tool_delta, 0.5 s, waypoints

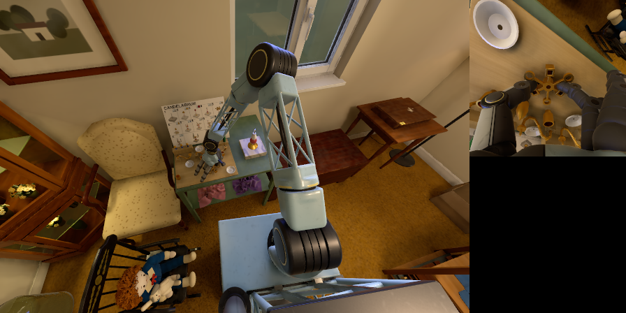R -143 925 576, -9 100 2, -71 -5 -71, 37, tips 0 -33 175, 30 113 166, 0 28 176, -30 113 166. Base. Head -7 54. Camera 1740, 0 81 58, 100 0 0

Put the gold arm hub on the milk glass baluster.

R499500492500500500480t500507500i500485509m500492500r500485508 B500500500
